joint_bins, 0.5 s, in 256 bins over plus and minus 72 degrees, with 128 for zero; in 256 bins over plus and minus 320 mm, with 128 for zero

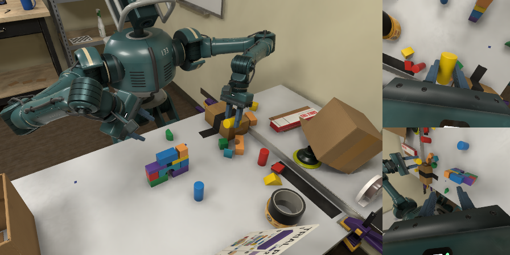R joints 94 48 -66 85 127 -98 24, 458 -173 297, -16 61 -78, 37 -69 -62, 50. L joints 102 55 -91 118 96 -77 -18, 434 166 163, 19 -24 -95, -97 -17 -15, 33. Torso joints 261. Base. Camera 999 -353 744, -67 41 -63, 52 85 0

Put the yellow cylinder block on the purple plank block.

125 104 131 122 135 146 125 116 140 105 138 131 117 141 183 0 128 128 128 128
